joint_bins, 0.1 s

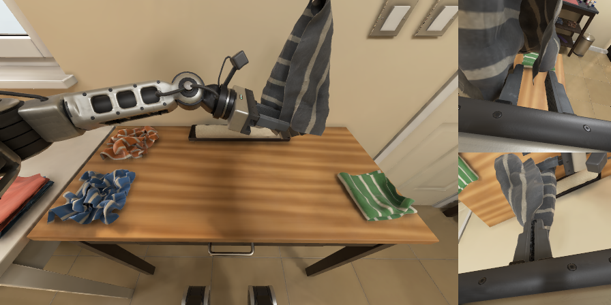R joints 135 30 -92 80 -67 106 -115, 447 -144 1261, 29 0 -96, 20 98 5, 3. L joints 82 28 -85 100 -56 28 -42, 430 -117 1045, 0 -95 -32, -100 0 1, 32. Torso joints 383. Base. Head 0 46. Camera 121 0 1258, 70 0 -72, 0 -100 0

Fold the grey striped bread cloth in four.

128 128 128 128 128 128 128 5 128 128 128 128 128 128 128 74 128 128 128 128 128 128
